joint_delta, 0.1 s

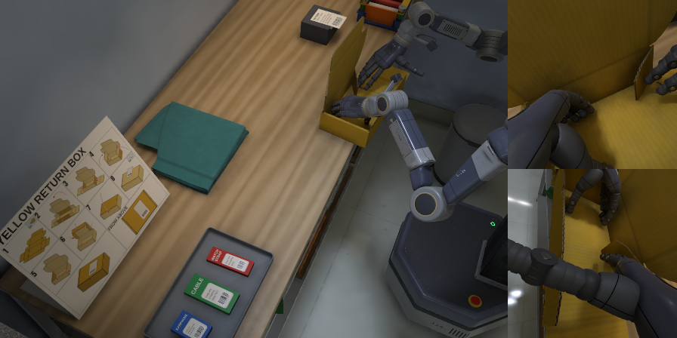R joints 50 43 -63 96 56 -84 -27, 483 -167 828, -5 -8 -100, 60 80 -9, 96, tips 122 1 31, 28 136 105, 5 152 103, -16 137 105, -33 114 95. L joints 35 40 -72 96 26 -65 46, 528 35 820, 2 -30 -95, -99 10 -5, 81, tips 15 1 125, 21 -95 126, 4 -95 125, -12 -94 122, -28 -95 107. Torso joints 520. Base. Camera 312 1185 2008, 27 -54 -79, -90 -44 -1

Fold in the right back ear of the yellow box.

R437531502455505529524500t500499501i497500500m502502498r500500500l499502498 L501492495484505510495502t499501500i500500500m500501500r496495500l500498500
